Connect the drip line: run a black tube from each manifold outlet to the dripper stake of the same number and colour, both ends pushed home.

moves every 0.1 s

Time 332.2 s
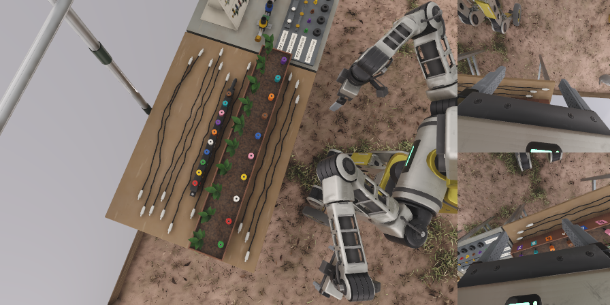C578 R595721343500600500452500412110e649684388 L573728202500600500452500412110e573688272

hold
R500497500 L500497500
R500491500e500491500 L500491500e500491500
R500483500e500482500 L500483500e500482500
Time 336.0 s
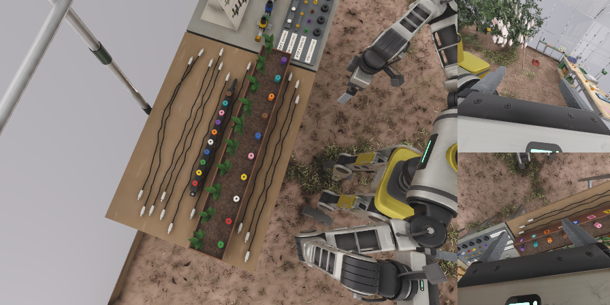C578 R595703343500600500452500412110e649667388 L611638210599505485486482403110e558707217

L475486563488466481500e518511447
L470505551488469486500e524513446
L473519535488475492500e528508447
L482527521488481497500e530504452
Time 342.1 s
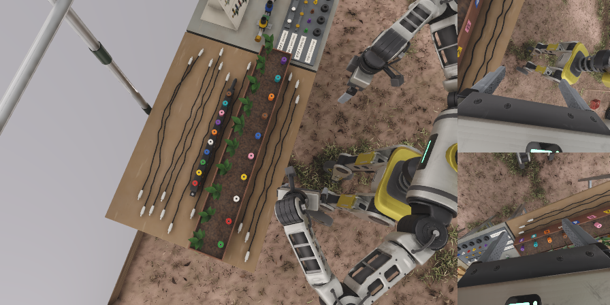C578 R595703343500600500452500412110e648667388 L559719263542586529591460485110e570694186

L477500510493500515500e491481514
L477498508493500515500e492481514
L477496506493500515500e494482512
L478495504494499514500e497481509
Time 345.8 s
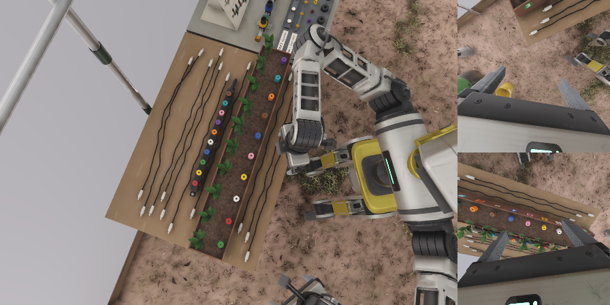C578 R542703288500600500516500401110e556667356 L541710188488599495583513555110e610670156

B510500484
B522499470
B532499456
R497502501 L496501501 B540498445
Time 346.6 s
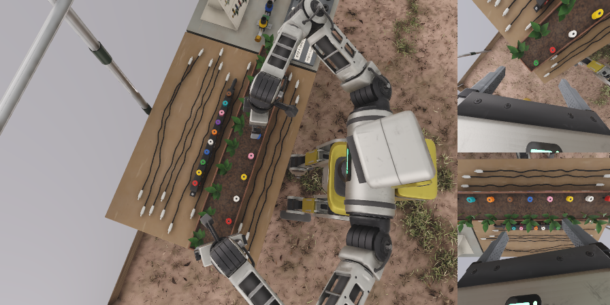C578 R518703319500600500485500401110e553667377 L486710225487599500596513526110e546670171

B546497436
R501499500 L501499500 B540497444
B532498455
L502499499 B523499468
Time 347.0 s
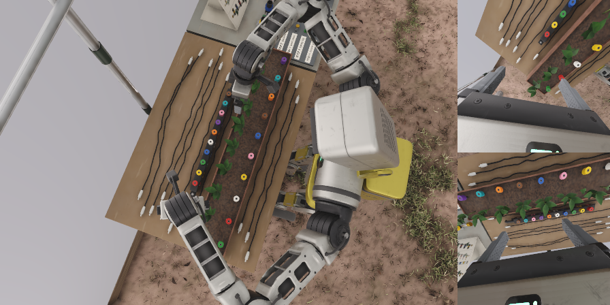C578 R510703337500600499469500405110e554667390 L463710250487599501599513510110e511670188

L502499498 B512500482
R501499498
L502499497
hold
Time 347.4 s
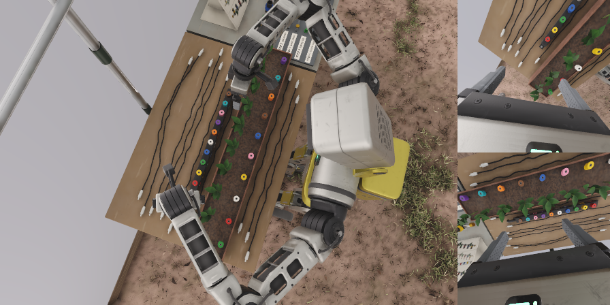C578 R510703339500600500467500405110e555667392 L461709252487599502599513508110e505670191

L499500500500499500500
hold
hold
hold
B502500499
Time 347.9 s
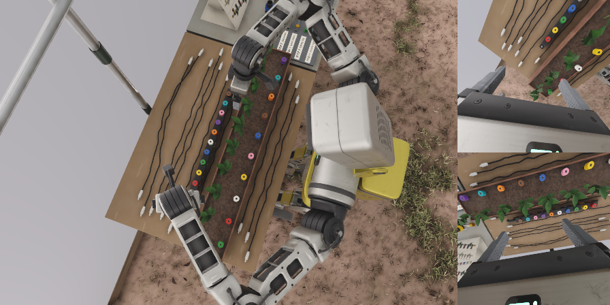C578 R510703339500600500467500405110e555667392 L461709252487599502599513509110e505670191

B508500495
B514500491
B512500492
hold
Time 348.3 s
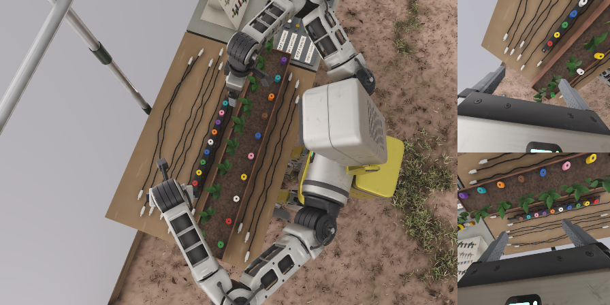C578 R506703342500600500465500406110e553667394 L456710256487599502599513507110e499670194

hold
hold
hold
hold
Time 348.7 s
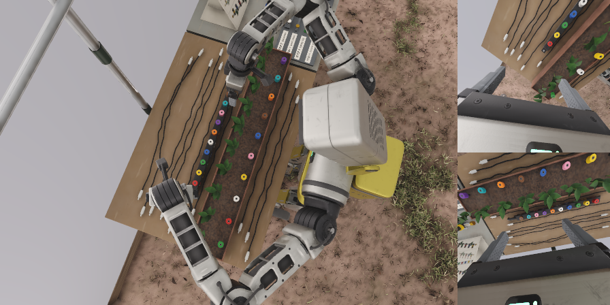C578 R507703342500600500465500406110e553667394 L456709256487599502599513507110e499670194

hold
hold
hold
R500501501500500500460 L500500500500500500460
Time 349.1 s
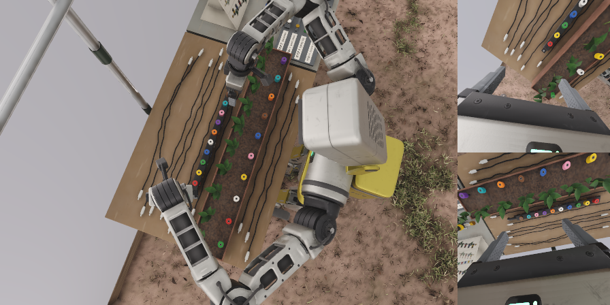C578 R507703342500600500465500406110e553667394 L456709256487599502599513507110e499670194

R499503503501502499460 L500502499498499499460
R499507507502505498460 L499504498495498498460
R498514512503509497460e504496501 L498509497492498497460
R497520518504512496463e505496502 L498515496489497495463
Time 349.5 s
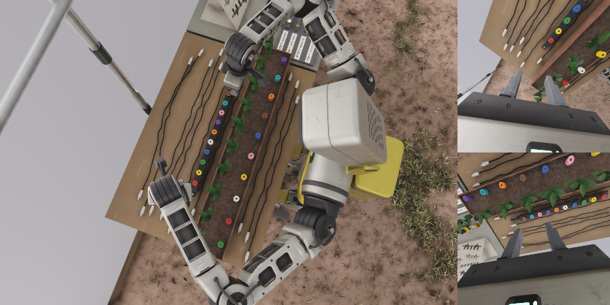C578 R506706345503600503458503409032e553667394 L456712255490599495599511508032e498670197

R496522522506514496500e502501502 L497523494486496494500
R496525524506516495500 L496531494484496493500
R495527524506517495500 L495536493484497493500
R496526524507517495500 L495539493484497493500
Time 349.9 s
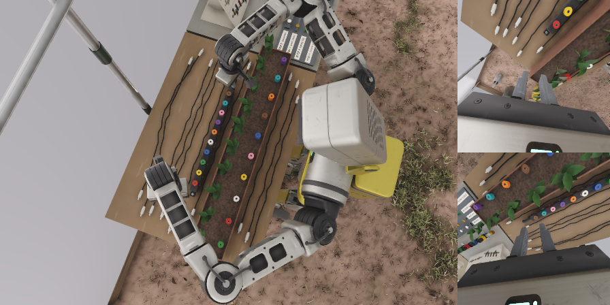C578 R504717355512599509439515422025e553669396 L454724253501596472599503512024e492672207

R497525524507516496500 L497541492485498493500
R498524523507516496500 L499542491487498494500
R500522522507517497500 L503543490490499495500
R501520521507517499500 L507544489492499495500
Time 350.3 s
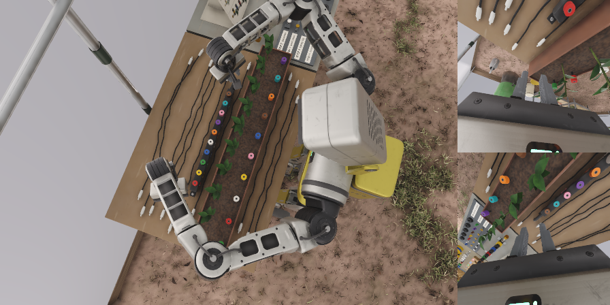C578 R503728366521596516423526443025e552673396 L454743249511588453599496515024e487679215

R502520521507517500500 L510545488494500496500e496518504
R502520521508517501500 L512546488496500497500e497518502
R502519520508516500500 L511546488497500497500e498521500
R502519520507516500500 L510544489497500497500e498522502
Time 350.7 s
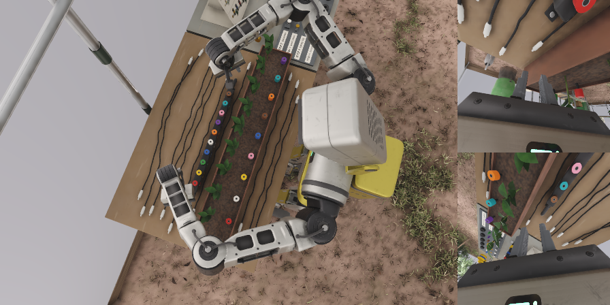C578 R504737375526594520411532468025e553677398 L459764243516583447598492516024e485688217

R502519520507517501500 L507537493498500498500e498519504
R503519520508517500500 L505530496499501499500e499514505
R503519521508517500500 L502521498
R503519520508517500500 L500513499500500500500
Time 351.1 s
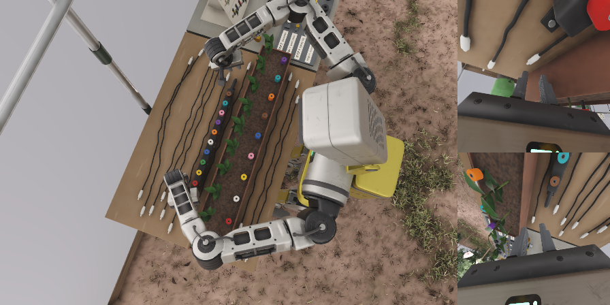C578 R506745384532592524406534496025e553680399 L461777241517582445598490516024e485695219

R503519521508517500500 L500506500
R502519520507516501500 L500503500
R503519520507516501500 L500501500
R502519521508517500500
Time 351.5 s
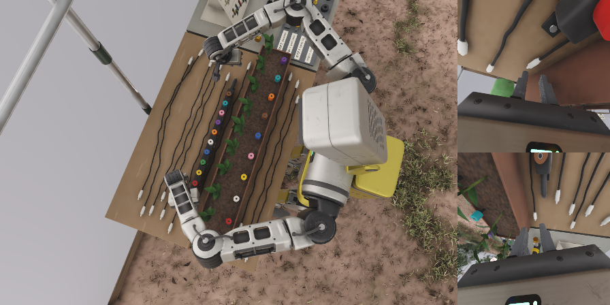C578 R507754393538589525408532524025e552684399 L461779241518581445598490516024e484696220

R502519521508517500500
R503519521508517500500
R503519521507516500500
R503519520507516500500
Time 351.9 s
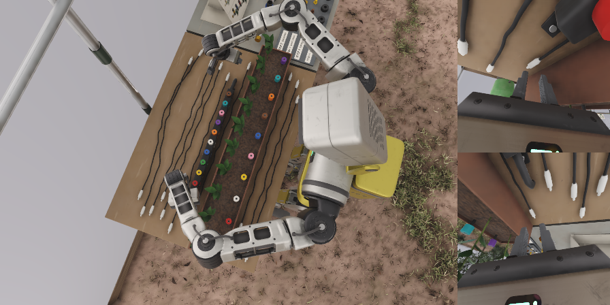C578 R508763403545586524419528551025e550690398 L461779241518582445598490516024e484696220

R508518517509516501500
R516516513510514502500
R524515508510512502500
R529515504510510501500
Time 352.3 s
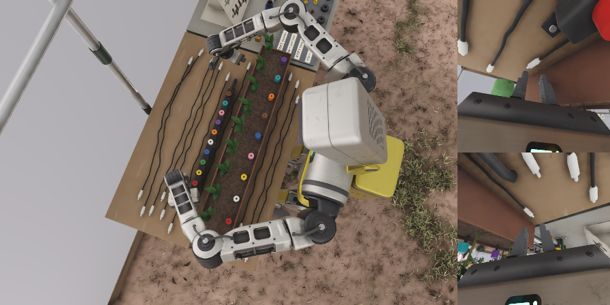C578 R515770408549583526432518571025e553693400 L461779241518582445598490516024e484696219

R526516500508506501500
R519517499505503501500
R510515499503502501500
R503511500501501500500
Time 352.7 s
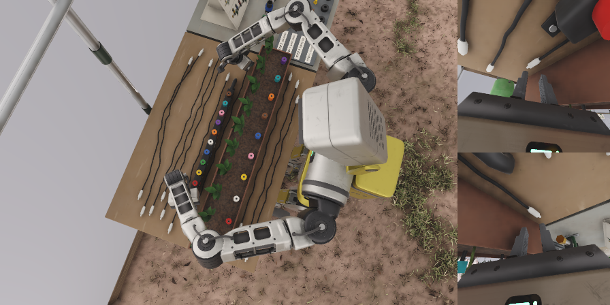C578 R523777408550582530437510577025e557695403 L461779241518582445598490516024e484696219

R500507500
hold
hold
hold
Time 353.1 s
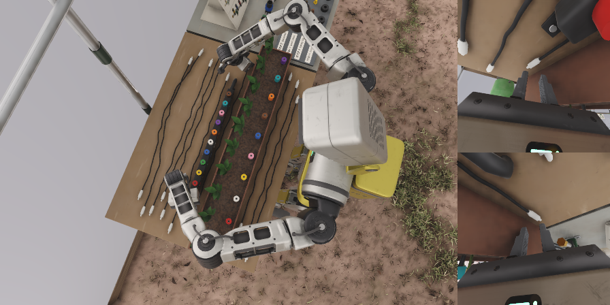C578 R524779408550581530437511577025e556696403 L461779241518582445598490516024e484696220

R498502498500500500511 L500502500500500500511
R497505496500501500500 L500505500
R497509494 L500509500
R496512493500502500500 L500511500
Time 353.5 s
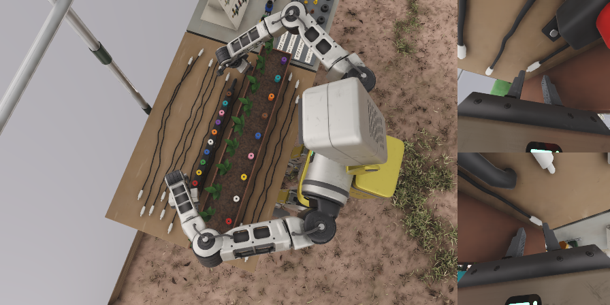C578 R522782406550581529438511578036e555698402 L461782241518582445598490516035e484697220

R496514494 L500512500
R498513496 L500512500
R499510499 L500510500
R499506500 L500506500
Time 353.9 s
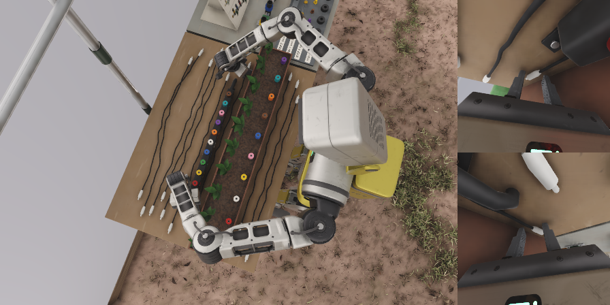C578 R521786405551581529439510578035e552701399 L461786241518582445598490516035e484701222

R500504500
L500502500
L500502500500500499500
hold
R500504500499500500500
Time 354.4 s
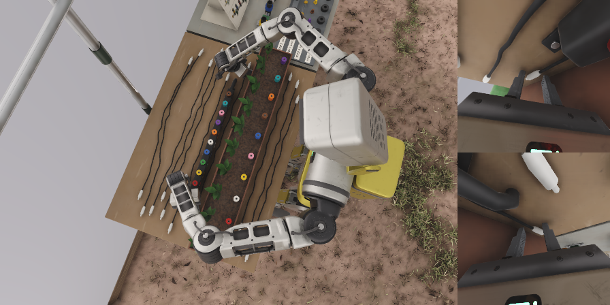C578 R521786405551581529439510579035e552701399 L461786241518581445598490516035e484701222

L500502500500500500465
hold
hold
hold
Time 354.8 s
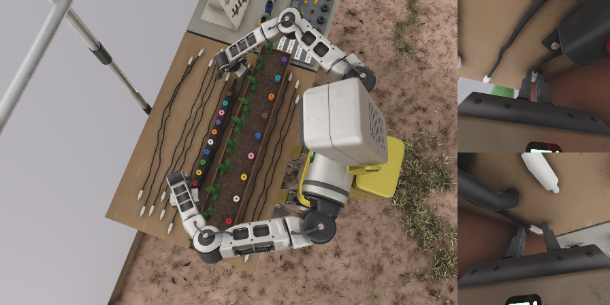C578 R521786405551581529439510579035e552701399 L461786241517582445598490516010e484701222

hold
L501502500500500499500
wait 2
R500504501
R501504503
R502504505
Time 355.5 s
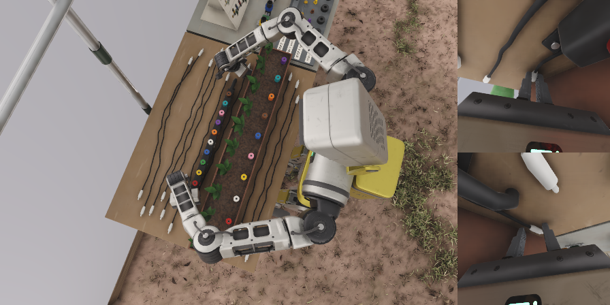C578 R521786405551581529439510579035e552701399 L461786241517582445598490516010e484701222

R502504506
R503504507
R503504508
hold
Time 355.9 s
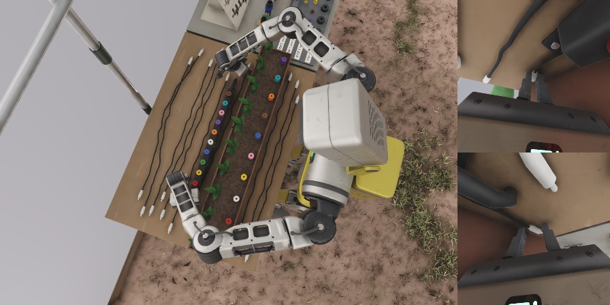C578 R521786406550582528438510578035e553701400 L461786241518582445598490516010e484701222

hold
hold
R504504505501501499465
hold
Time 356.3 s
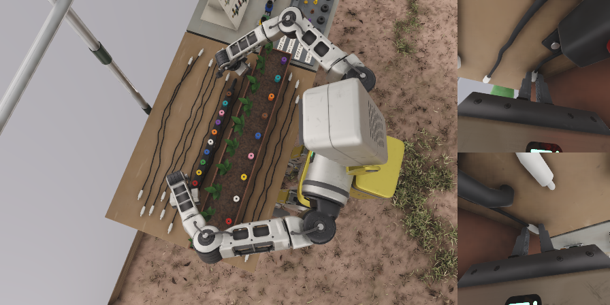C578 R522787407550582529439510579012e553701400 L461786241518581445598490516010e484701222

hold
R502503502
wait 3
R502502502 L500501499
R501499502500500500500 L500498500
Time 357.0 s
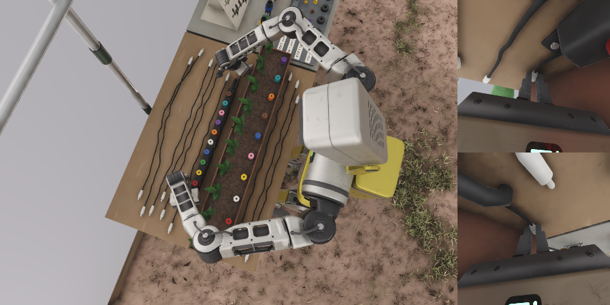C578 R522787407550582528439510579010e553701400 L461786241518581445598489516010e484701222

R501493502 L500493501501500500500
R498482500499498500500 L499484505502500500500
R494471499497497501500 L499475510505501500500
R489463498496495502500 L498469519508502500500
